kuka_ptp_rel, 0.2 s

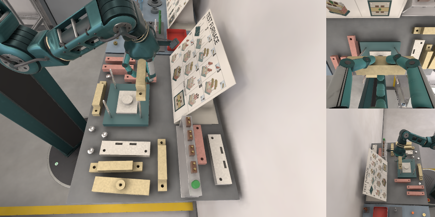R joints -35 9 111 34 -96 130, 348 261 206, 1 1 -100, 9 -100 0, 34, tips 0 -23 151, 20 12 151, -26 15 152. Torso joints 811. Base. Camera 602 -37 605, -26 47 -85, 83 56 5

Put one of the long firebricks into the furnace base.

PTP_REL {A1 -0.07, A2 -1.58, A3 -0.76, A4 -0.14, A5 1.92, A6 -1.23}
GRIP(19.2)
SET_index({index_x 0.2, index_y 1.2, index_z 0.1})
